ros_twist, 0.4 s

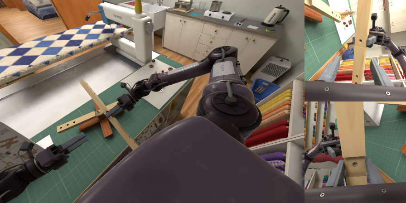R 415 -67 220, 6 97 -23, 29 -24 -93, 40. L 397 71 224, 7 -98 -21, -30 -22 93, 59. Base. Head -44 54. Camera 108 -51 658, 42 -41 -81, -69 -72 0

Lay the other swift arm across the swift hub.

right_twist: {linear: {x: -0.006, y: 0.126, z: 0.033}, angular: {x: 0.50, y: -0.08, z: 0.16}}
right_gripper: {position: 0.030}
left_twist: {linear: {x: -0.028, y: -0.031, z: -0.004}, angular: {x: -0.43, y: -0.07, z: -0.14}}
left_gripper: {position: 0.059}
cmd_vel: {linear: {x: 0.000, y: 0.000}, angular: {z: 0.000}}
head: {pan: 0.00, tilt: 0.00}
